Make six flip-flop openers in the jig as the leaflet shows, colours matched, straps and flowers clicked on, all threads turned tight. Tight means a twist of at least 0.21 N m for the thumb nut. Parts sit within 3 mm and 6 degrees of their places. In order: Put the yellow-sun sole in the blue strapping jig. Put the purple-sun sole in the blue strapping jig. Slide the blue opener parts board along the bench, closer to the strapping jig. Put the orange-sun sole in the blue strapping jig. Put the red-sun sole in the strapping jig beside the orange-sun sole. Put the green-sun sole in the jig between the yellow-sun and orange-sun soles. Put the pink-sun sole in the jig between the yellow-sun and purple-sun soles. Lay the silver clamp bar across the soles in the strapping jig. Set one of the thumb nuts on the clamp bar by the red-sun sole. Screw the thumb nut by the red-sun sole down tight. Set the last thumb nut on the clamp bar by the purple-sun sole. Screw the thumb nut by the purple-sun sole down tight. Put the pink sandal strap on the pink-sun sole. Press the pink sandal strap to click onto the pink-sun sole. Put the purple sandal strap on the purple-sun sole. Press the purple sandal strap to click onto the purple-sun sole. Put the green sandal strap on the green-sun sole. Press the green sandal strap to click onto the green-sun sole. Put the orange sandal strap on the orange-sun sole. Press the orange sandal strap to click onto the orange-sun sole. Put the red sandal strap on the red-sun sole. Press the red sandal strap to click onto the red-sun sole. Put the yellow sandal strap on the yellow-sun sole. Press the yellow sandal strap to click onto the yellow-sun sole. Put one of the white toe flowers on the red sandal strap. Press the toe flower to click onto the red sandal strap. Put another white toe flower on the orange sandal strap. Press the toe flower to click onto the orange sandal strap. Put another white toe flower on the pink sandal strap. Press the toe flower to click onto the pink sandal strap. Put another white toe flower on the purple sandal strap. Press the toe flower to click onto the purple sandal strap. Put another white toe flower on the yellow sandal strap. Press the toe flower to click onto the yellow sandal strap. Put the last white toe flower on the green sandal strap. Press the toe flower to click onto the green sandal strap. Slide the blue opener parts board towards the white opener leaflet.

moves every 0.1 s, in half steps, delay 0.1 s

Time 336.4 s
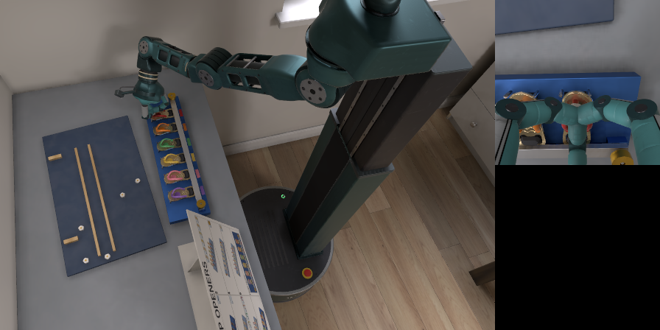C561 R442776447499600500524501597000t500494636i506503636m494504636e497697428

hold
R504524498m520489482
R502510498t500508493i487492488m513493489
R502496494t500495498i501501496m499501497
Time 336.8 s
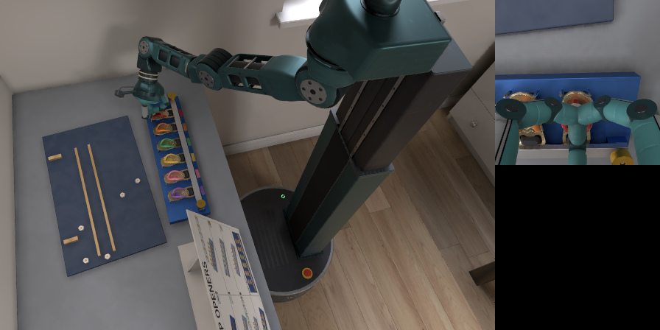C561 R442776447499600500524500597000t500494636i506503636m494504636e497698427

R500486474500498498500t500486501i511507500m489506500
R499480448500494500500t500486503i512507501m488507502
R499482422500486500500t500490502i510506502
R495488406500482500500m495503501
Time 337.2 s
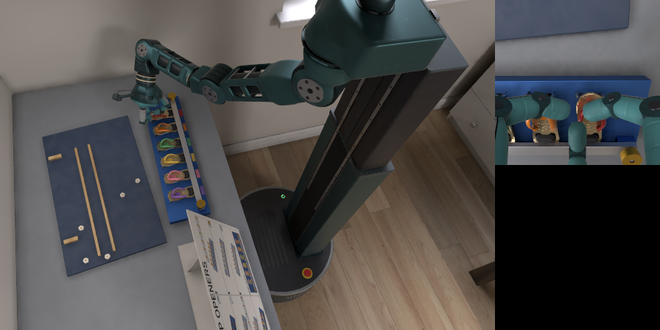C561 R442773440499600500521500598020t500481637i515509636m485509636e500706422

R491494400500480500500
R489500400500478500500
R489504400500476500500
R491504400500476500500
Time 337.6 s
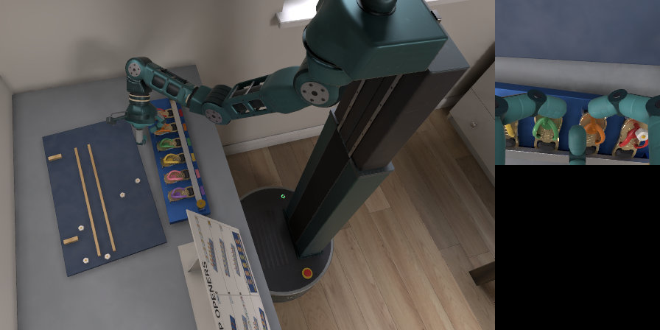C561 R440772419499600500506500600026t500479636i518511636m482511636e502714410

R493506400500478500500
R493510402500478500500
R491518404500478500500
R491522410498478500500
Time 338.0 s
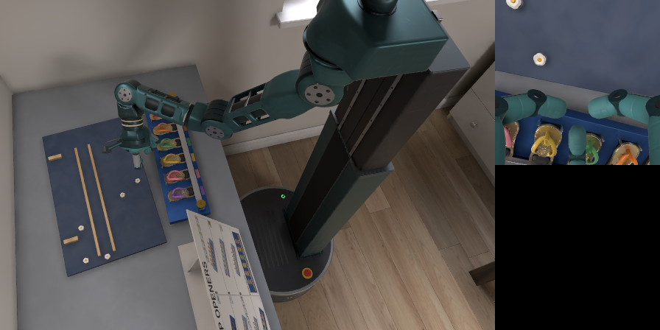C561 R439774398499600501489499599026t500479636i518511636m482511636e501717400

R495530430498484498500
R497530454500490500500
R498520478
hold
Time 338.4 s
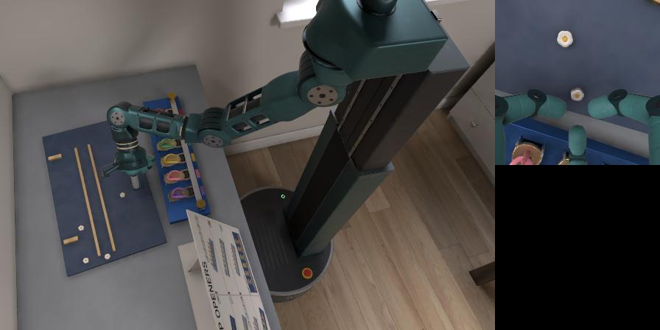C561 R438780385500600501479499598026t500479636i518511636m482511636e499716393

hold
hold
R496518500498500500500
R494534500
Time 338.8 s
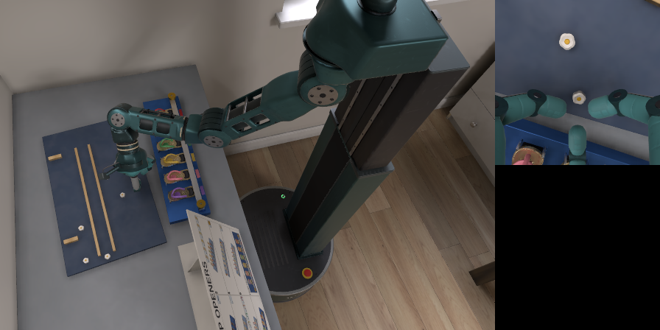C561 R438780385500600501479499598026t500479636i518511636m482511636e499717392

R496540502
R498532502
R500518500
R500506500
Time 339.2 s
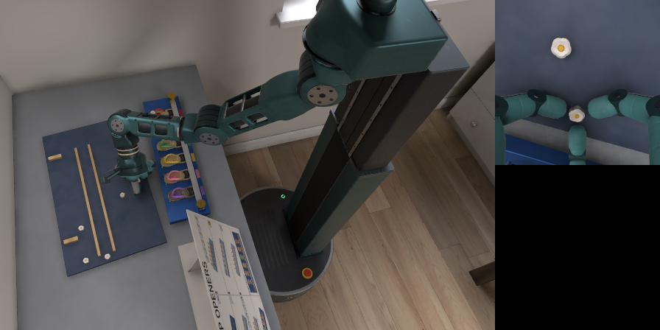C561 R437787385500600500479500598026t500479636i518511636m482511636e497714393

hold
Rt500503500i498499500m502499500
R500504500500502498500t500505500i496498500m504498500
Rt500505500
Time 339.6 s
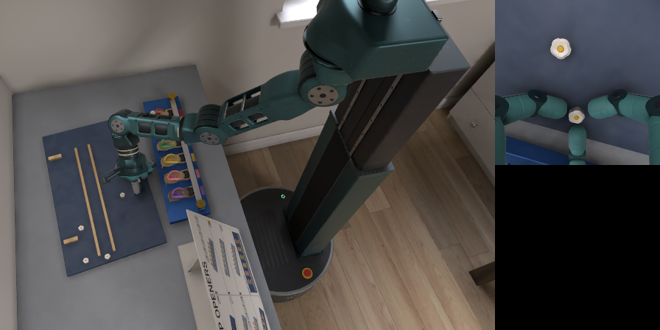C561 R437787385500600500479500598024t500480636i518510636m482510636e496714393

Rt500504500i496498500m504498500
Rt500503500i496498500m504498500
Rt500503500i496498500m504498500
Rt500504500i496498500m504498500
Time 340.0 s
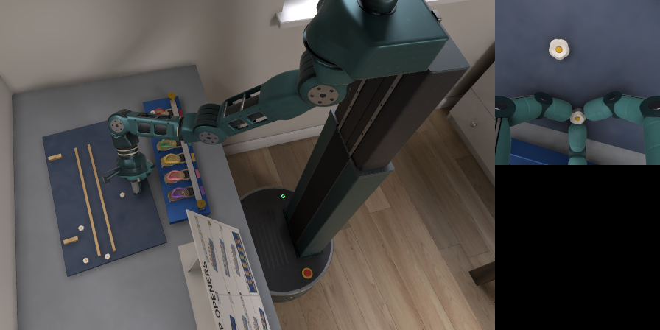C561 R436787385500600500480500598014t500485636i514508636m486508636e496714393

Rt500501500i498499500m500500501
Rt500500499i498499498m502499498
Rt500501498i496498497m504498497
hold
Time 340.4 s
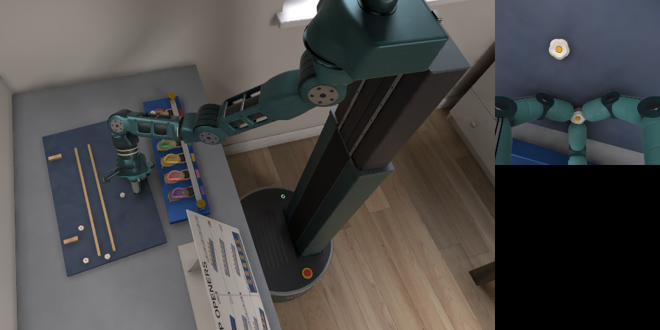C561 R436788385500600500480500598012t500486636i512507636m487507636e496714393

Rt500502499m504498498
hold
hold
R504482508
R508462522500502500500
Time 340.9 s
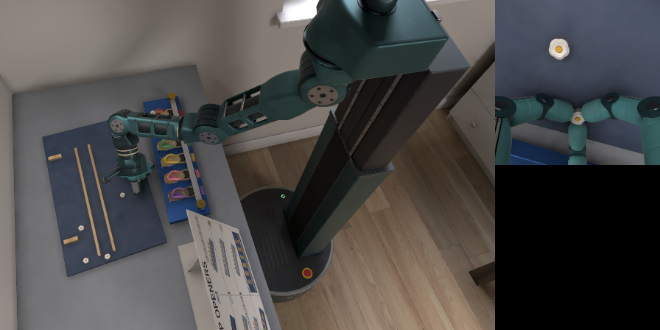C561 R437788385500600500480500598011t500486635i512507635m488507635e496714393

R511452548498510500500
R517456570498516500500
R521464584500522500500
R521474590500526498500
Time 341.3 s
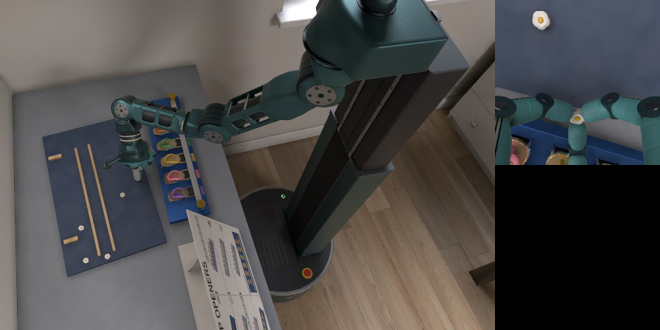C561 R439779394500600499486501599011t500486636i512507635m488507635e500717397

R523482592500526498500
R521488592502526500500
R523492592502528500500
R521494588500526498500
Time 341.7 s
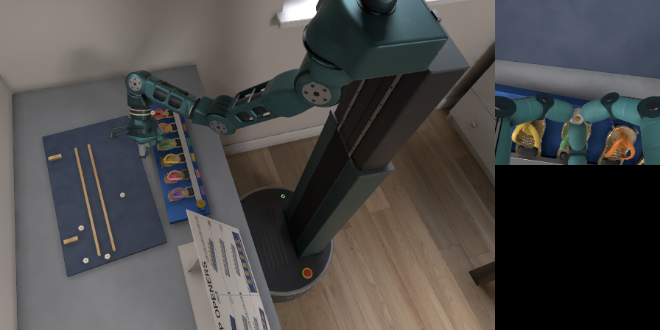C561 R443775413500600499505501600011t500486636i512507635m488507635e505718406

R517496574500522498500
R513498558502516500500
R508500532502508500500
hold
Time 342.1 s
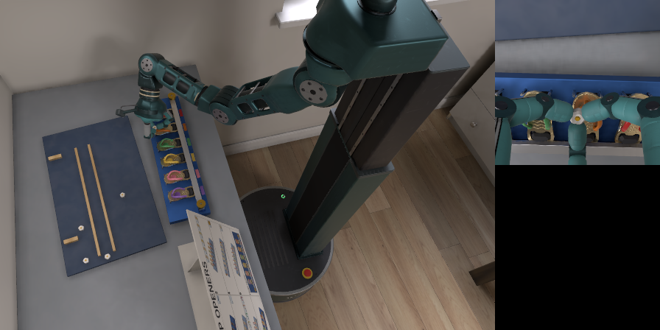C561 R447774429500600499521501598011t500486636i512507635m488507635e507717413

hold
hold
hold
R500508500
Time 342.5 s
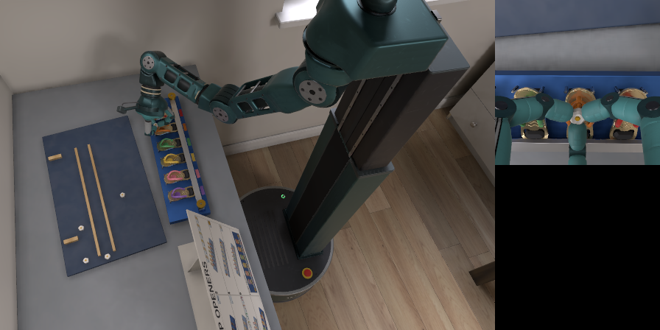C561 R448774431500600499522500598011t500486636i512507635m488507635e507717414

R500516502500502500500
R500518502
R500516502i498498499m502498499
R500510500t500501500i499499500m501499500
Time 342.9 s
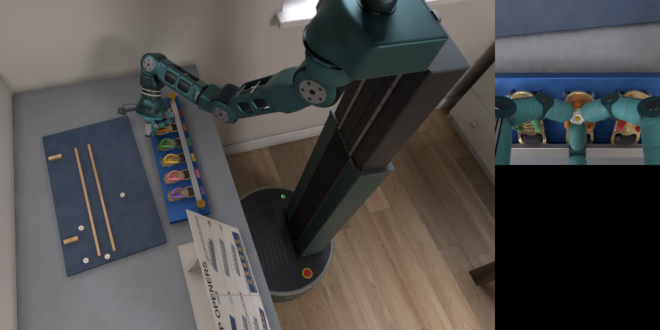C561 R448776431501600499523500597011t500486636i512507635m488507635e507717414

R500504500t500499500i501500500m499500500
Rt500498500i501501500
Rt500497500i502501500m498501500
Rt500497500i502501500m498501500
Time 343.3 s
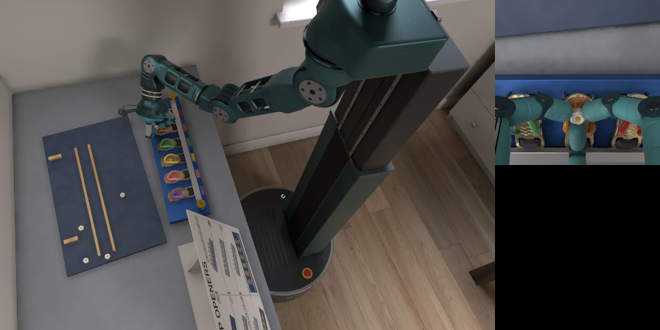C561 R448778431500600499523500597013t500485636i513508636m487507636e507717414

Ri502501500m498501500
Rt500498500i502501500m498501500
Rm498501500
hold
Rt500499501i501501501
hold
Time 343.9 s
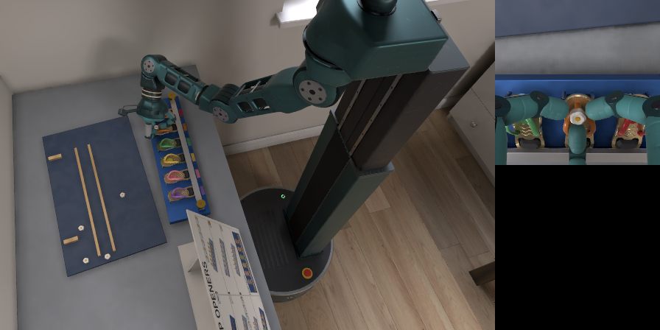C561 R448778431500600499523500597021t500481636i516509636m484509636e507717414

hold
R500486500
R500474500t500503500i497498500m502499501
R500480502t500506500i495497500m504498501
hold
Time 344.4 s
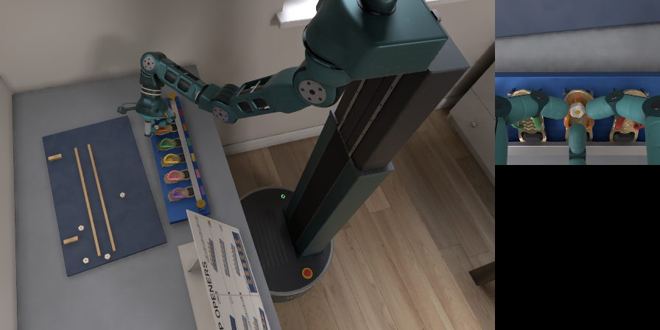C561 R447775431500600500523500597019t500482637i515509637m484509637e507717414

R500500500t500505500i495497500m505497500
Rt500504500i495497500m505497500
Rt500504500i495497500m505497500
Rt500505500i495497500m505497500
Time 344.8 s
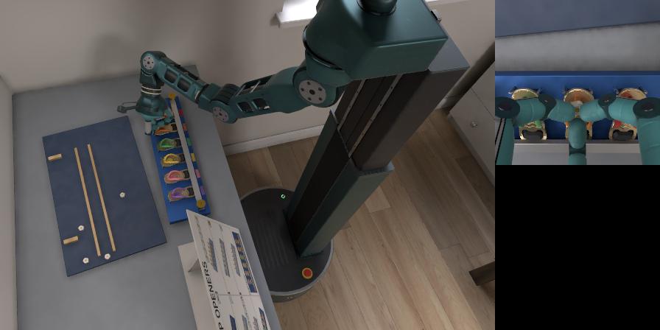C561 R447774431500600499523500597006t500489637i509505637m490506637e507717414

Rt500505500i495497500m505497500
Rt500505500m504497499
R500504500t500503498i495497497m505497497
R500508500t500504497i494497496m506497496
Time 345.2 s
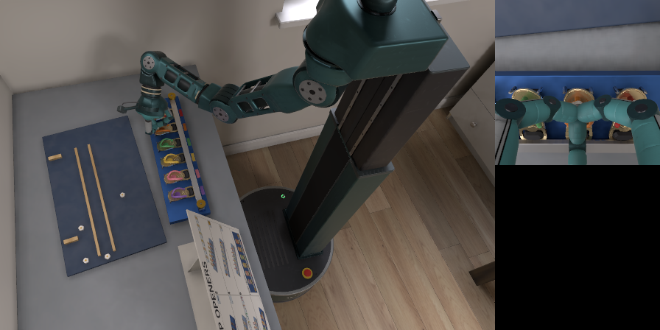C561 R448774431500600499523500597000t500492638i507504639m493504639e507717414

R500512500
R500518500
R500526500
R500530500
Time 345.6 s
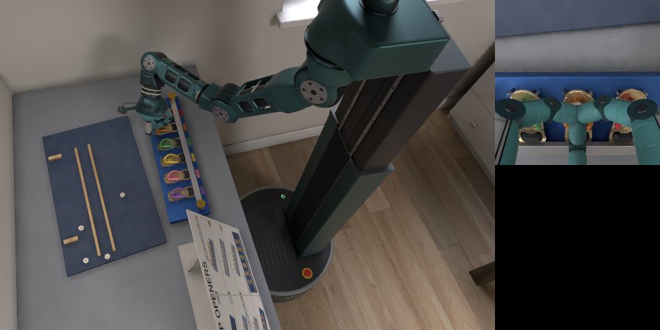C561 R447775431500600500523500597000t500493637i507504638m492504638e507717414

Rt500505497i492495495m509495495
R502528498t500510493i485491488m515491488
Rt500515489i479488481m521488481
Rt500515489i479488481
